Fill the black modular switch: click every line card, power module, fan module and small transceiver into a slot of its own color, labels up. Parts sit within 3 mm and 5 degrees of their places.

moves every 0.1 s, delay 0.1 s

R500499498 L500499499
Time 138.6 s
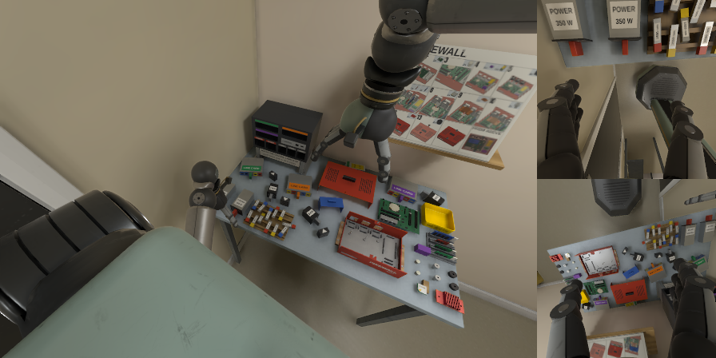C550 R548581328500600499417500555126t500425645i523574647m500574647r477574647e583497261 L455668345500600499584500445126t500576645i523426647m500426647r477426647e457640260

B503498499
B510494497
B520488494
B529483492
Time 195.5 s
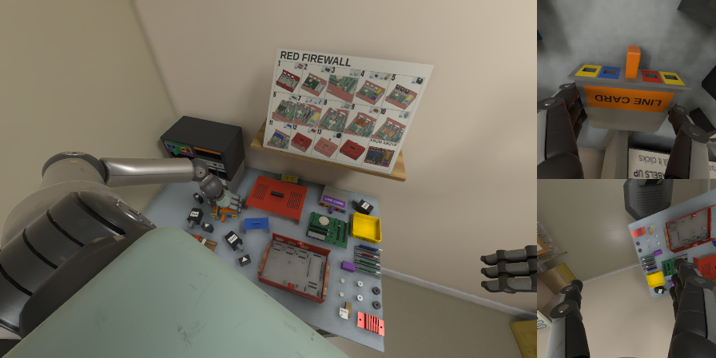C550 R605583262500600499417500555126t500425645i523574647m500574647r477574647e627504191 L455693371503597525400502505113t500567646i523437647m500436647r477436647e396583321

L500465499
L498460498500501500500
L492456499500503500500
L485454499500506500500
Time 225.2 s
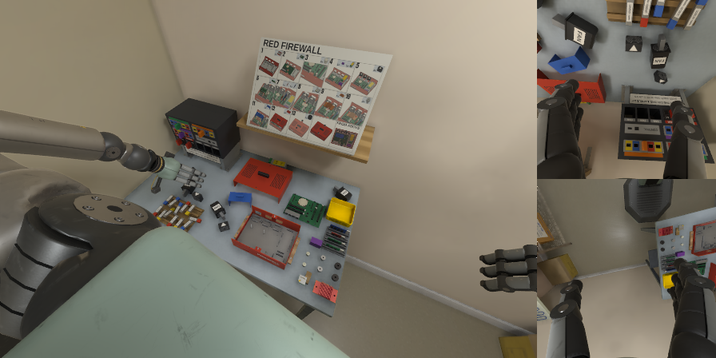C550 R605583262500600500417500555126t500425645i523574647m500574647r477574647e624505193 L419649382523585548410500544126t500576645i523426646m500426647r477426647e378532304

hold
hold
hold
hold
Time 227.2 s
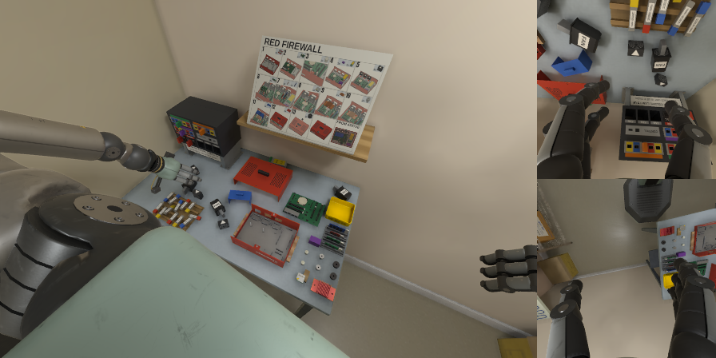C550 R605583262500600499417500555126t500425645i523574647m500574647r477574647e627505191 L420650382523585547410500544111t500566645i523470652m500437647r477468652e380532301

Li500519495r500519495
Li500518494r500518494
L502499499i500518493r500518493
L512500499501501500500t500501500i500517492r500517492
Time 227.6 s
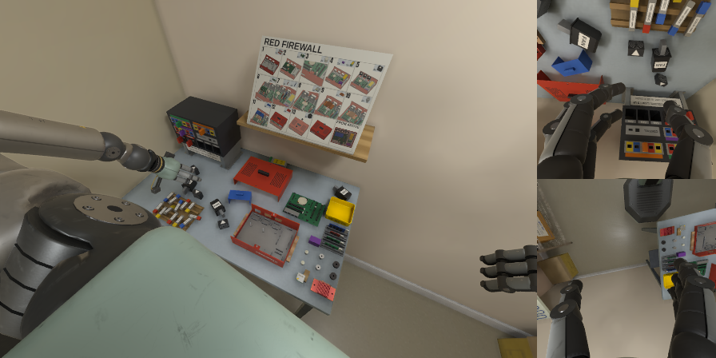C550 R605583262500600499417500555126t500425645i523574647m500574647r477574647e627505191 L420650382523585547410500544109t500564645i523492646m500438647r477491647e380532301

L525502500501502500500i500516491r500516491
L537504501501503500500i500515490r500516490
L546505501502503499500i500513490r500514490
L550506501502503499500i500509491r500510491
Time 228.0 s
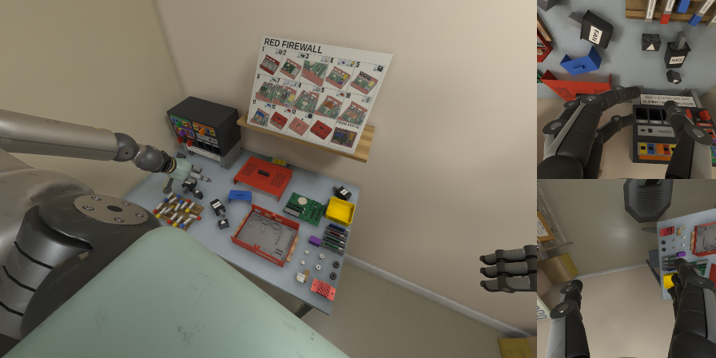C550 R606583262500600499417500555126t500425645i523574647m500574647r477574647e627505191 L435652383526584548412500547110t500565645i523513634m500438647r477512635e381537306

L552506501502504499500i500506492r500506492
L552506501502504499500i500504494r500504494
L552506501502504499500i500503494r500503494
L553506501502504500500i500503494r500503494
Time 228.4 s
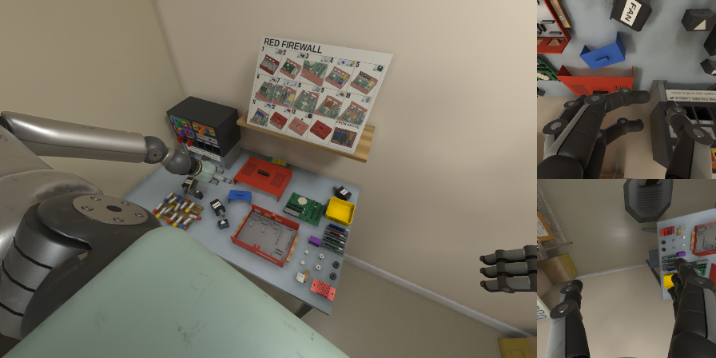C550 R605583262500600499417500555126t500425645i523574647m500574647r477574647e627505191 L457655384530582549415500552110t500566645i523519625m500438647r477519626e384549314

L553507501502504500500i500502494r500502494
L552506501502504499500i500502494r500502494
L552506501502504499500i500501494r500501494
L552506501502504499500i500501494r500501494
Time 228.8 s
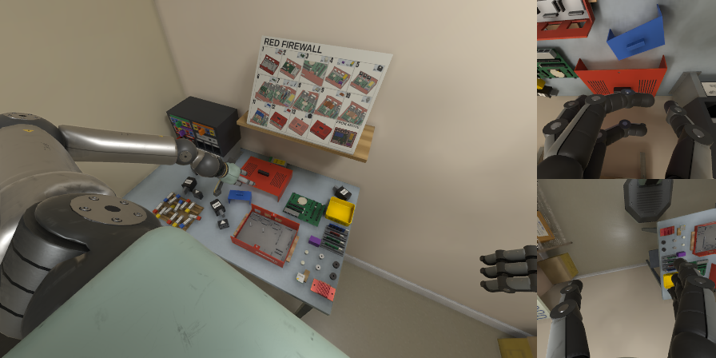C550 R605583262500600499417500555126t500425645i523574647m500574647r477574647e627505191 L477657385533581549418499557110t500566645i523521619m500438647r477521619e390560321

L551506501502504499500i500501494r500501494
L551506501502504499500i500501494r500501494e531530520
L553506502503504500500i500501494r500501494e534529520
L552506502503504500500i500500494r500500494e536528518
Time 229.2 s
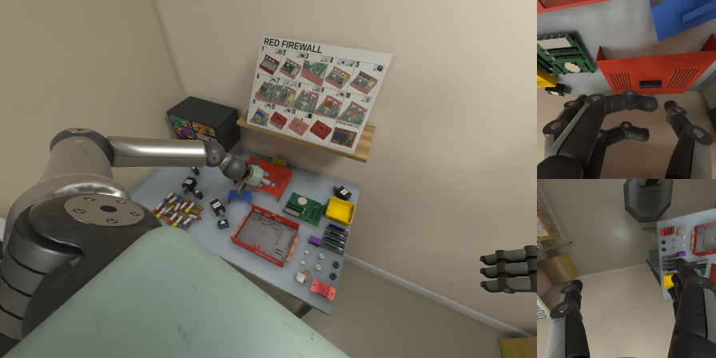C550 R605583262500600499417500555126t500425645i523574647m500574647r477574647e627505191 L502661386537579550422498562110t500566645i523523610m500438647r477523611e405577332

L552507501502504499500i500500494r500500494e538526516
L551507501502504499500i500500494r500500494
L553505501502504499500i500499494r500500494
L551505501502504499500i500499494r500499494
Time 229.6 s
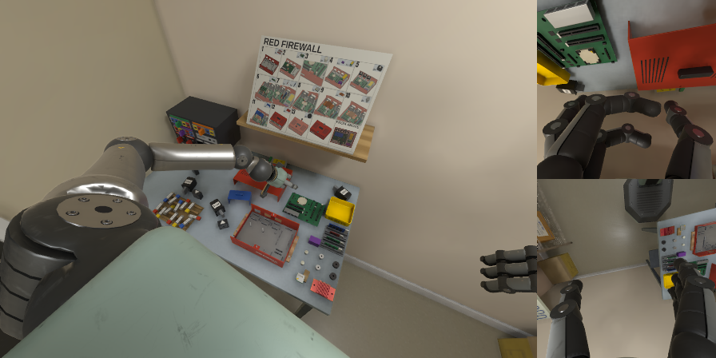C550 R605583262500600499417500555126t500425645i523574647m500574647r477574647e626505191 L522664387540577549425497566110t500566645i523523604m500438647r477523604e417585337

L552505501502504499500i500499494r500499494
L552507501503504499500t500499500
L552506502503504499500
L550506502502504499500
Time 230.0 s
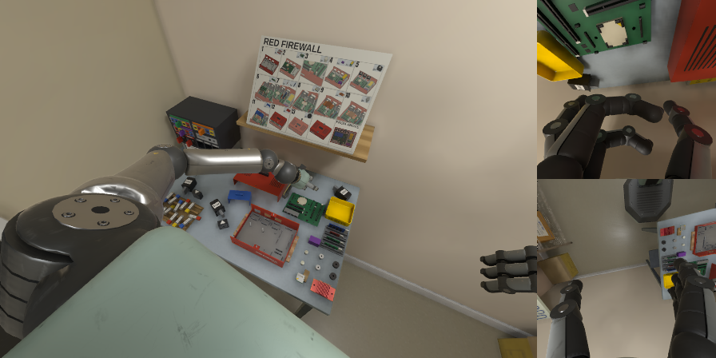C550 R605583262500600499417500555126t500425645i523574647m500574647r477574647e626505191 L548667388545575549429495571109t500564644i523522597m500438647r477522598e439595341

L551505502502504499500
L551505502503504499500t500499500
L547505501503504499500t500498500e548503499
L529502501
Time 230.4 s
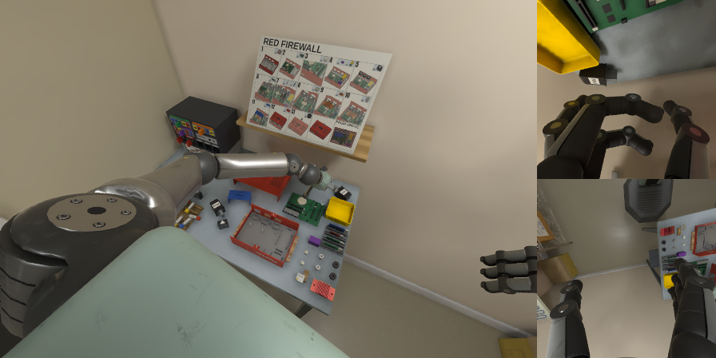C550 R605583261500600499417500555126t500425645i523574647m500574647r477574647e626505191 L568670389548573549433494574109t500564644i523522597m500438647r477522598e454598341

L509499500t500498500
hold
hold
hold
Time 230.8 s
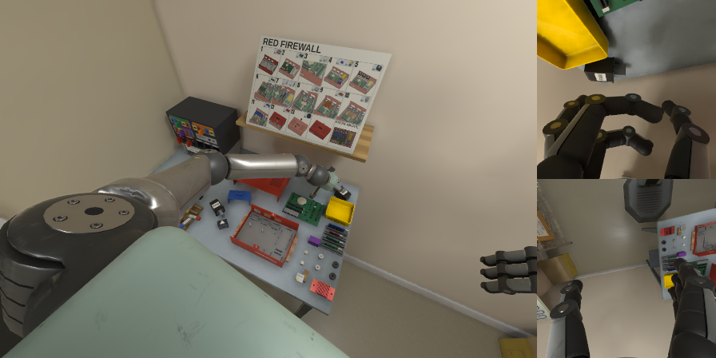C550 R605583261500600499417500555126t500425645i523574647m500574647r477574647e626505191 L572670390549572549434494575107t500562644i523522597m500438647r477522598e462598341

hold
L499501500
L498501500
hold
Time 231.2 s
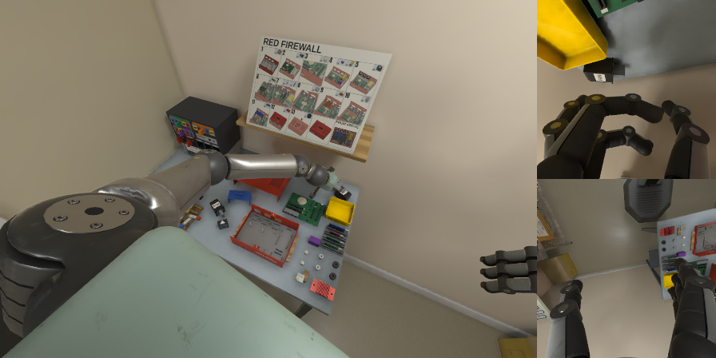C550 R605583261500600499417500555126t500425645i523574647m500574647r477574647e626505191 L572671390549573549434494575107t500562644i523522597m500438647r477522598e462598341

hold
hold
Le502505497
L500499499e501514491
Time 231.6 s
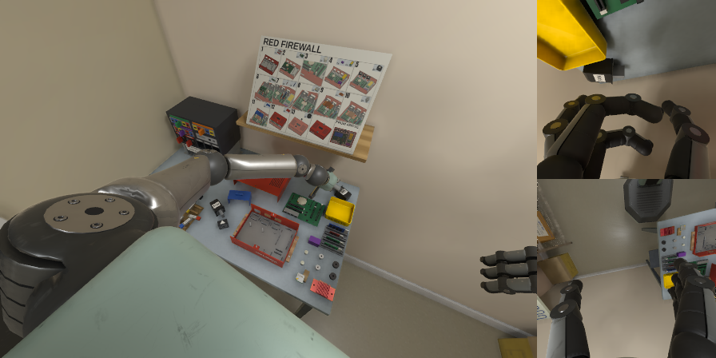C550 R605583261500600499417500555126t500425645i523574647m500574647r477574647e626505191 L572670390549572549434494575107t500562644i523522597m500438647r477522598e461599341

L500499499e500522486
Le501524483
L500499499e502524481
Le504523480
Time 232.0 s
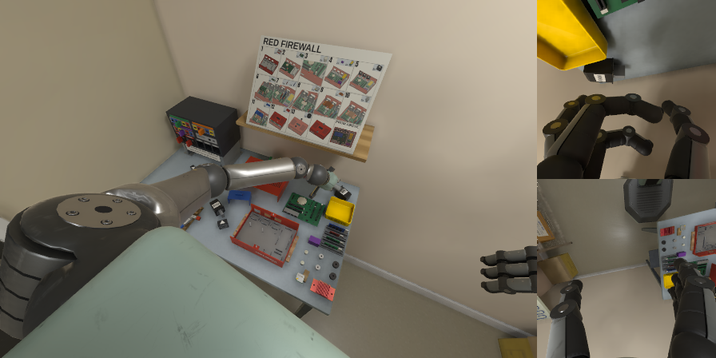C550 R605583261500600499417500555126t500425645i523574647m500574647r477574647e626505191 L572670390549573548434494575107t500562644i523522597m500438647r477522598e461606336

L500499499e505522480
Le506521480
L500498499e508520478
Le509519477
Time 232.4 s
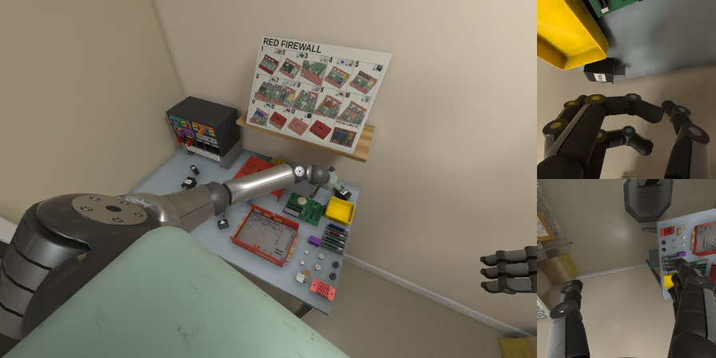C550 R605583261500600499417500555126t500425645i523574647m500574647r477574647e626505191 L572670390549573548434494575107t500562644i523522597m500438647r477522598e462616327

Le511517477
Le511515479
hold
hold
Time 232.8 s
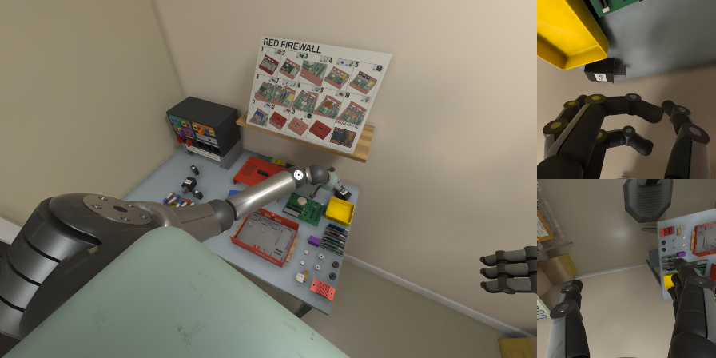C550 R605583261500600499417500555126t500425645i523574647m500574647r477574647e626505191 L572671390549573548434494575107t500562644i523522597m500438647r477522598e466624317

hold
L519501500501502500500
L538503500502504500500
L538507500500503500500
